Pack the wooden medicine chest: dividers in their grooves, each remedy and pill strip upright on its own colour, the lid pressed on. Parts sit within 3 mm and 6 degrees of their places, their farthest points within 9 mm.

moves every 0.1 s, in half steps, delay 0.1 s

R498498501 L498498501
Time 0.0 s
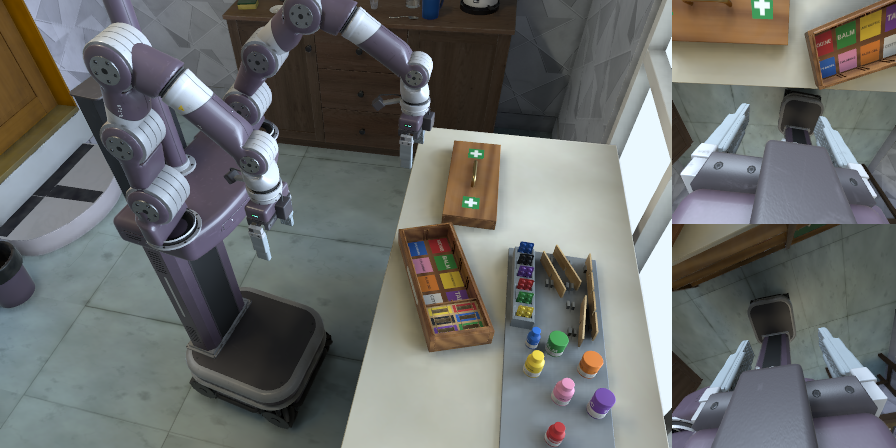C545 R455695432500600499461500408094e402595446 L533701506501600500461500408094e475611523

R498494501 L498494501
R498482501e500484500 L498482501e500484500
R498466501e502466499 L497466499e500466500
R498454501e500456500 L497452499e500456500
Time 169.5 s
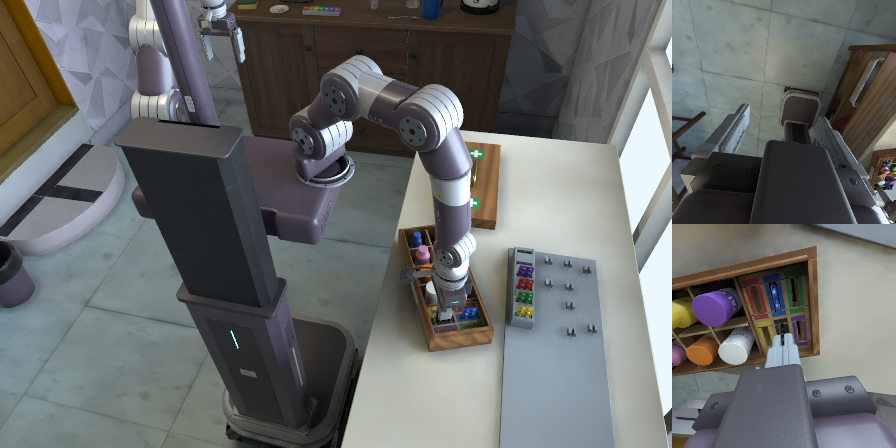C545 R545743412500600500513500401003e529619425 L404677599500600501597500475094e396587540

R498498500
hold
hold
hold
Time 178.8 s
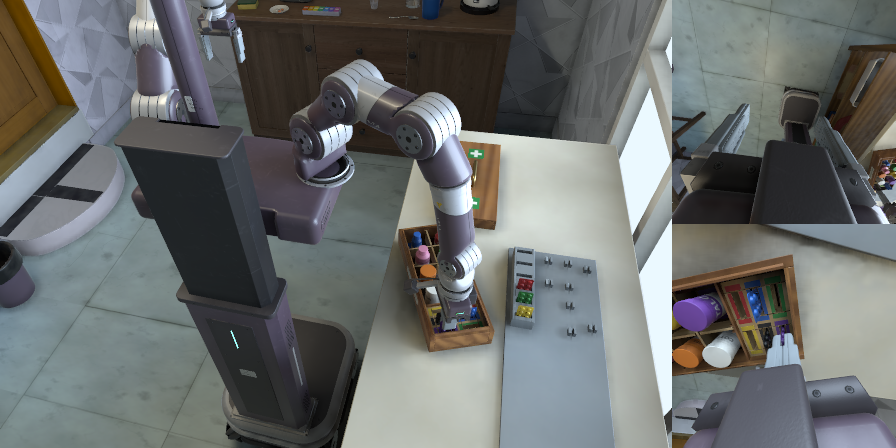C545 R546743405500600501514501401003e528621422 L404677599500600501597500475094e396587540

R500504500
R498504500
hold
hold
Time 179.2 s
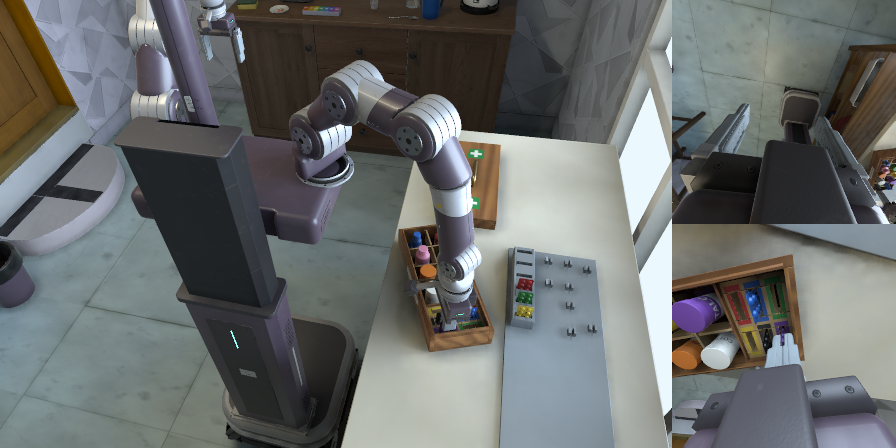C545 R546743405501600501514501401003e528621422 L404677599500600501597500475094e396587540

R500500500
hold
hold
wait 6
R498498500500500500512
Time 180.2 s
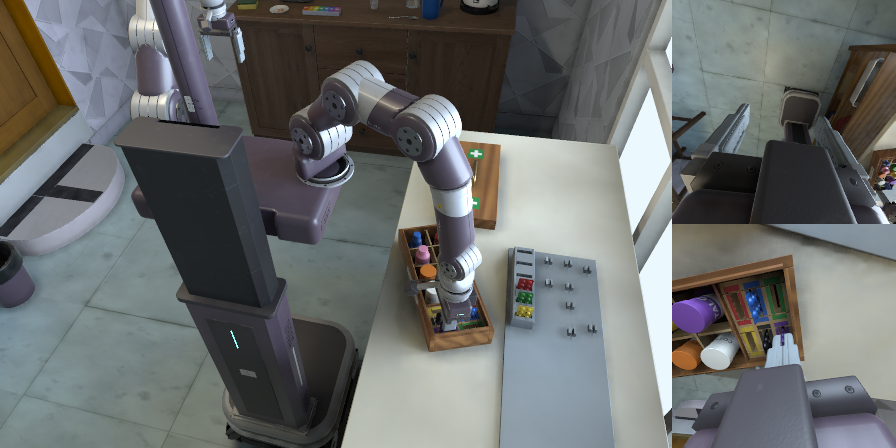C545 R546743405500600501514501401003e528621422 L404677599500600501597500475094e396587540

hold
hold
hold
R500490500
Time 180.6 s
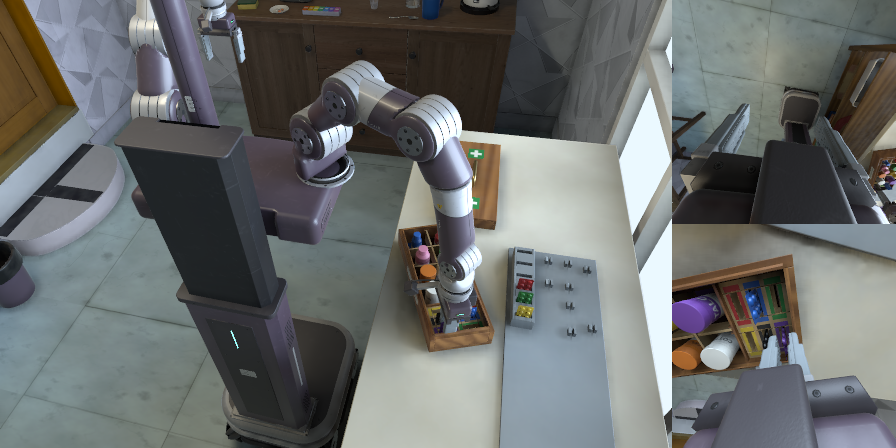C545 R546743405500600501514501401015e528621422 L404677599500600501597500475094e396587540

R498474502
R502456504
R512444508500504500500
R534442520500508500500
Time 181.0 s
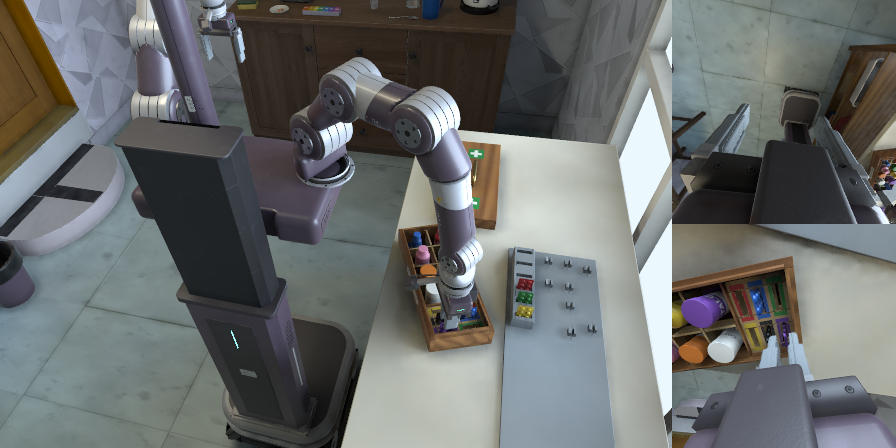C545 R547737406501600501513501401015e527614425 L404677599500600501597500475094e396587540

R560450533500514500500
R576464543500518500500
R586478549500518500500
R590488551500518500500
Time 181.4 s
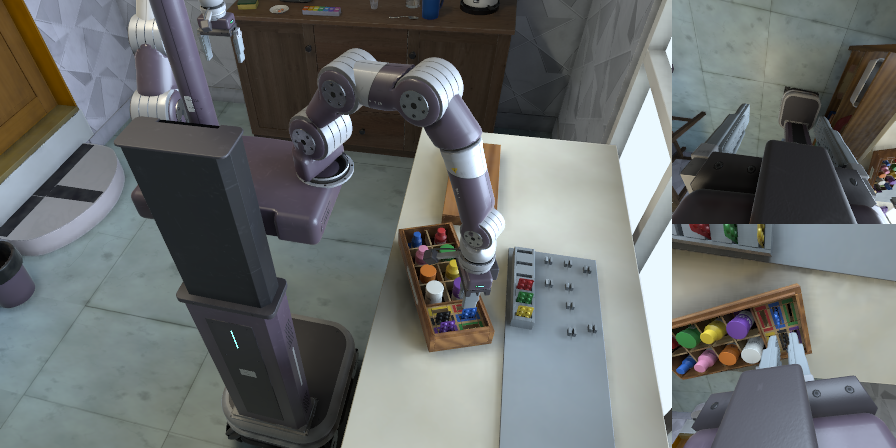C545 R561727413500600500502500400015e533610435 L404677599500600501597500475094e396587540

R590496549500520500500
R590502551502520498500
R590506551502520498500
R584510547500520500500
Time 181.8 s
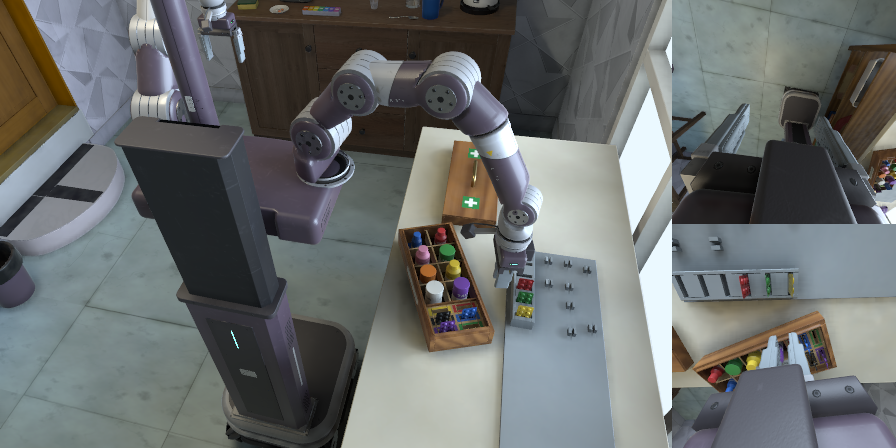C545 R581726425500600500487500401015e543616443 L405677599500600501597500475094e396587540

R576516543500518500500
R556524533500512498500
R530530518500506496500
R512526506
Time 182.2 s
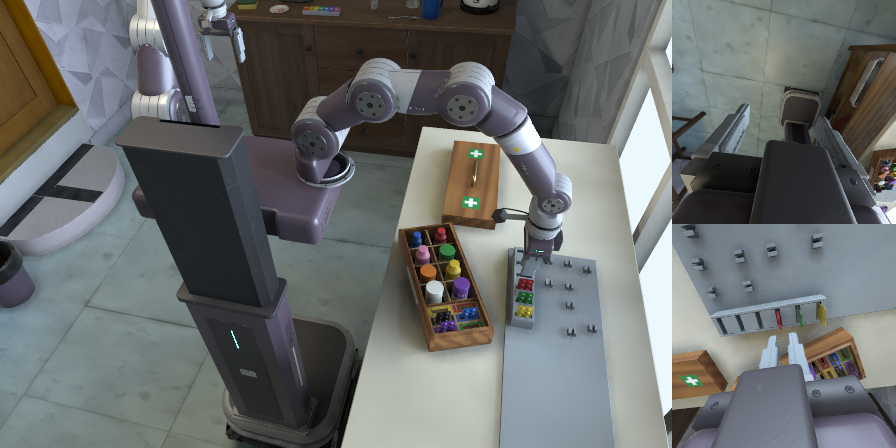C545 R595731433499600499476499403015e549624447 L405677599500600501597500475094e396587540

R502516500502502498500
hold
hold
hold
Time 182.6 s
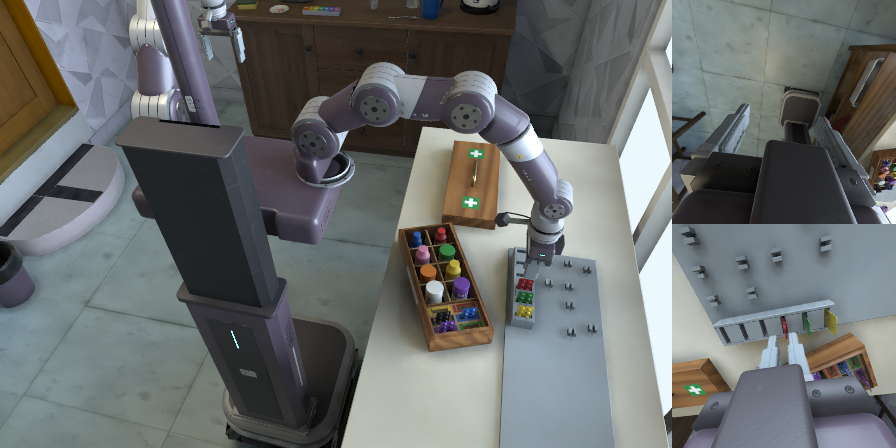C545 R596734433500600500475500403015e550626447 L404677599500600501597500475094e396587540

R498516500
R498532500
R498536498
R496530498
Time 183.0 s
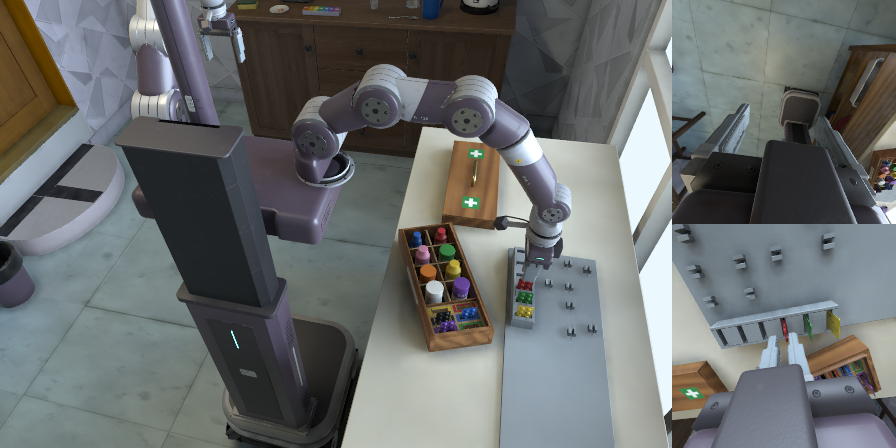C545 R596738434500600500475500403015e551629447 L404677599500600501597500475094e396587540

R496524500
R498516500
R498508500
hold
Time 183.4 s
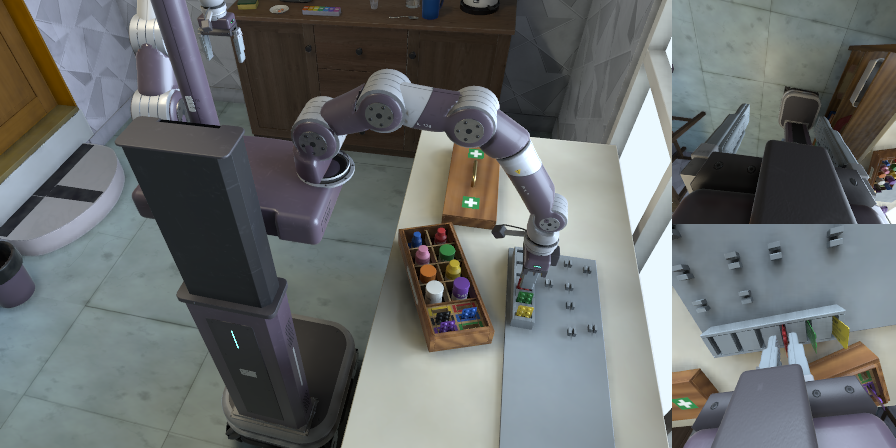C545 R596744433500600500475500403015e552634446 L404677599500600501597500475094e396587540

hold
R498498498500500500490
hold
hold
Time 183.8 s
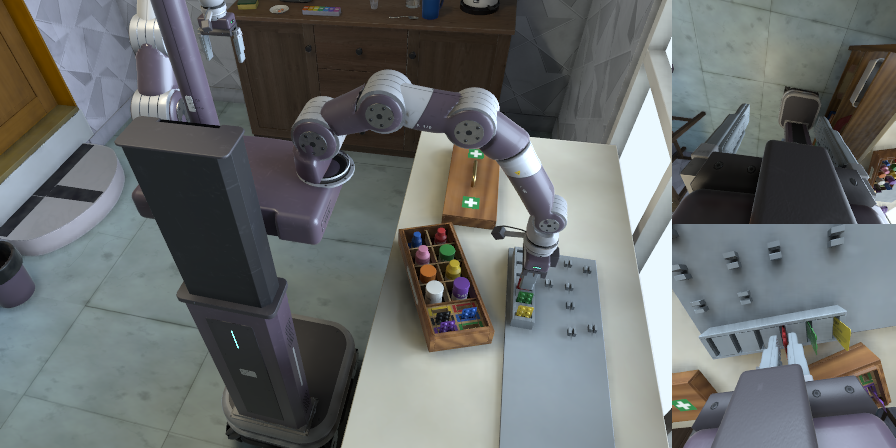C545 R596744433500600500475500403003e552635446 L405677599500600501597500475094e396587540

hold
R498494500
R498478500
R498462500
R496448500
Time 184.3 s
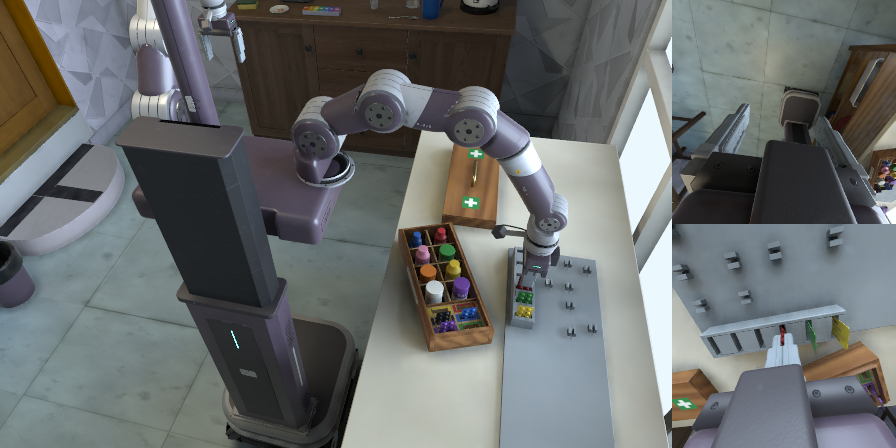C545 R596741433500600500475500403003e551631447 L405677599500600501597500475094e396587540

R490440496500498500500
R466440488500490500500
R438446479500482500500
R418460471500476500500
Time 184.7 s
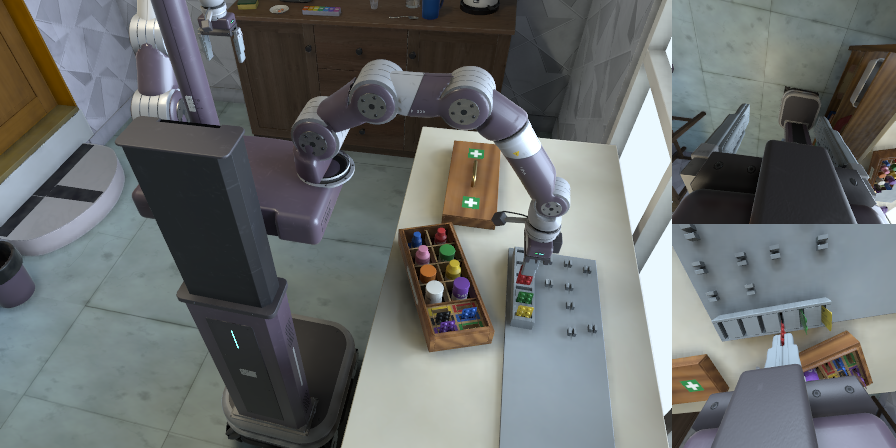C545 R592729432501600500480500402003e545618446 L405677599500600501597500475094e396587540

R406478465502474500500
R402494465502472502500
R404504465500472502500
R414516469500474500500
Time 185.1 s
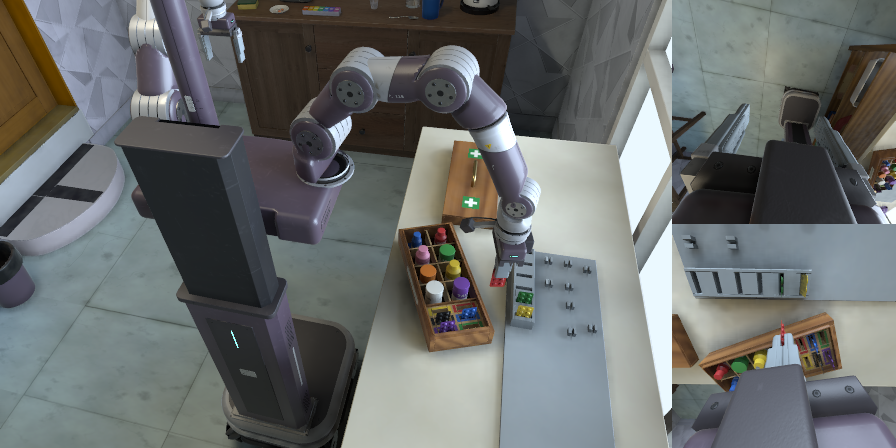C545 R572725425501600501500501400003e536610440 L404677599500600501597500475094e396587540

R426524475500480500500
R450530486500488502500
R476530492500494502500
R492522496
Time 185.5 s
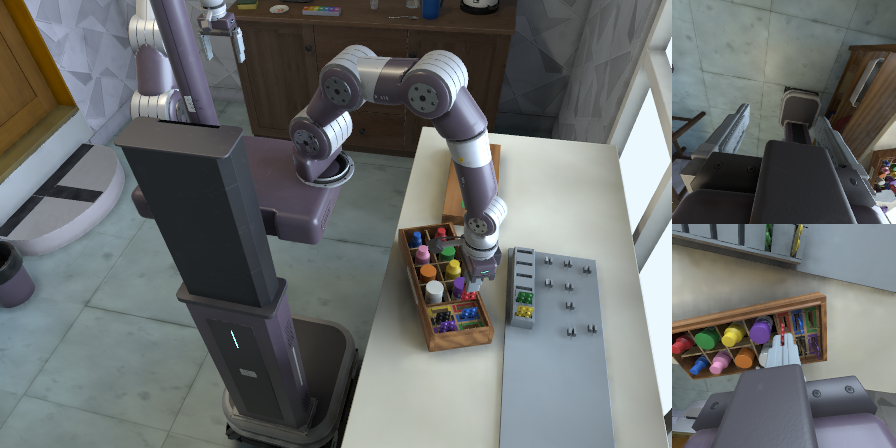C545 R559730420501600501512501401003e532611436 L404677599500600501597500475094e396587540

R498510500
R498502500
hold
hold
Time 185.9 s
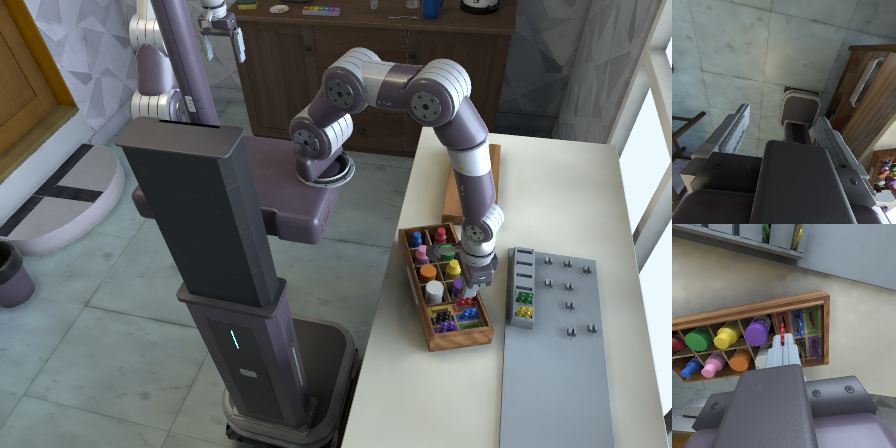C545 R559733420501600501513501401003e533613435 L405677599500600501597500475094e396587540

hold
hold
R500502502498500500500
R500506504498500502500
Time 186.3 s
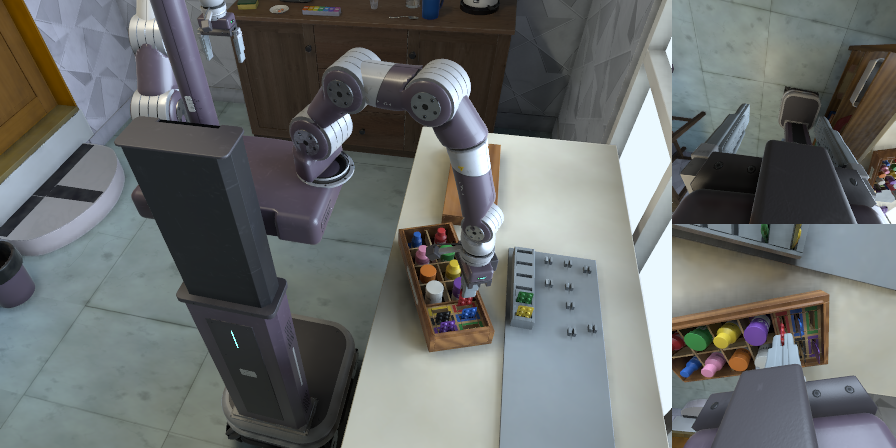C545 R559734420501600500513500401003e534613435 L404677599500600501597500475094e396587540

R500508502
R500508500
R498508500
R498510500
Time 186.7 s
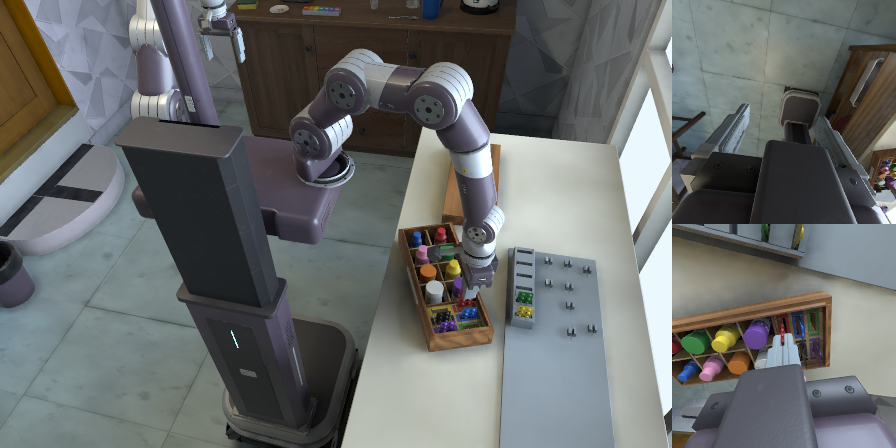C545 R559736420500600500513500401003e535615435 L405677599500600501597500475094e396587540

R498510500
R498510500
R498508500
R498508500
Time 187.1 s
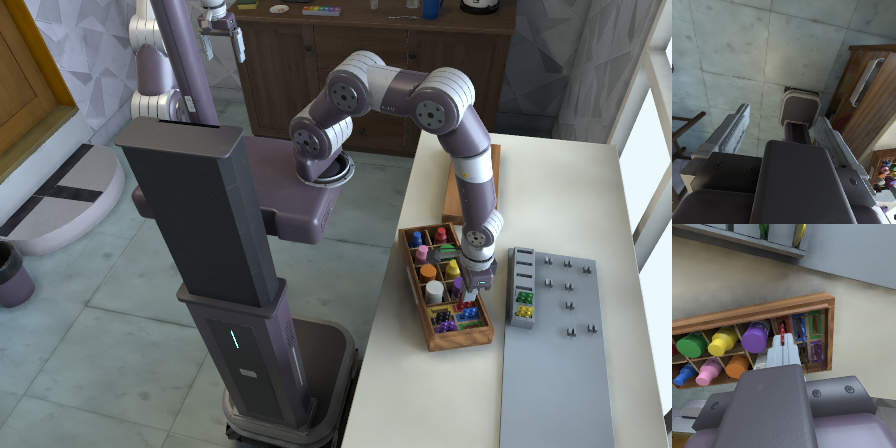C545 R559739420500600500513500401003e536617434 L405677599500600501597500475094e396587540

R498510500
R498510500
R498508500
R498508500
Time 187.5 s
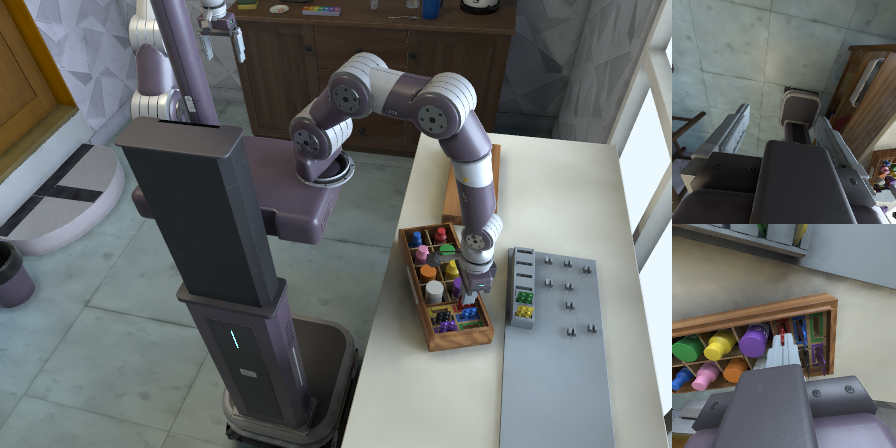C545 R559741420500600500513500401003e536619434 L405677599500600501597500475094e396587540

R498510500
R498510500
R498508500
R498504500
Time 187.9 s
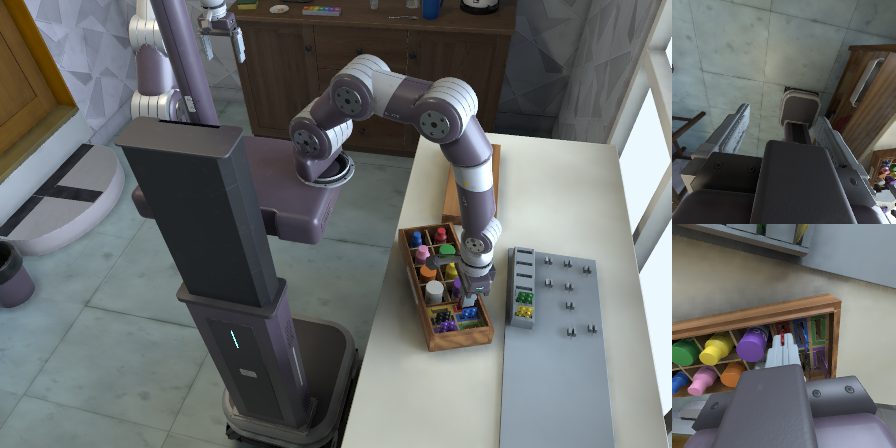C545 R559743420500600500513500401003e537621434 L405677599500600501597500475094e396587540

hold
hold
hold
R498502500500500500515
hold
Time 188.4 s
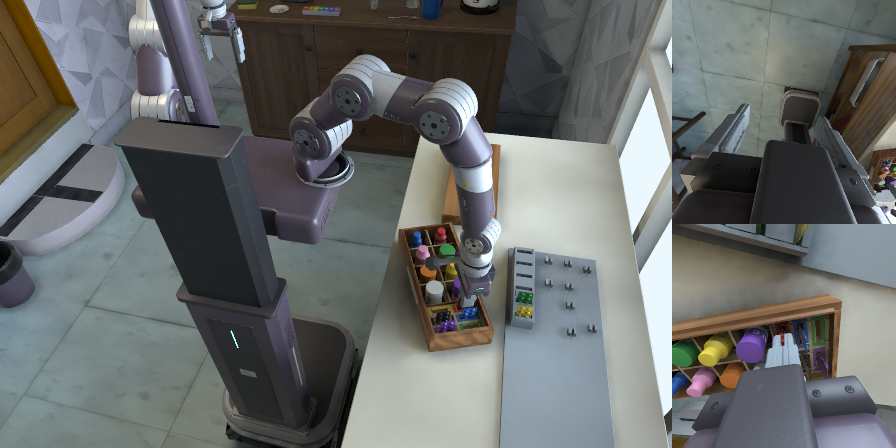C545 R559743420500600500513500401004e537622433 L404677599500600501597500475094e396587540

hold
hold
R498488500
R498470500
